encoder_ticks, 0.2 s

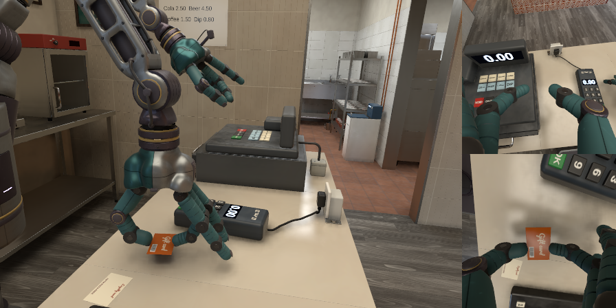R joints -27 60 -30 95 11 32 -11, 705 -87 37, 0 0 -100, 98 20 0, 44, tips 0 -39 208, 37 139 225, 0 33 211, -37 145 222. L joints 11 15 -8 125 -22 -8 80, 743 374 323, 71 -4 -70, -10 -99 -5, 45, tips 0 38 232, 37 -164 207, 0 -35 234, -37 -164 206. Torso joints 243. Camera 966 -691 448, -17 94 -29, 98 19 3
1743,2734,1710,3130,2171,2415,1924,44,0,-39,208,37,139,225,0,33,211,-37,145,222,2175,2217,1962,3468,1794,1953,2961,45,0,38,232,37,-164,207,0,-35,234,-37,-164,206,243

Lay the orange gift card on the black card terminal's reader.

1741,2734,1710,3127,2171,2419,1925,29,0,-36,207,37,139,225,0,29,210,-37,150,218,2175,2217,1962,3468,1794,1952,2961,45,0,38,232,37,-163,207,0,-36,235,-37,-163,207,243
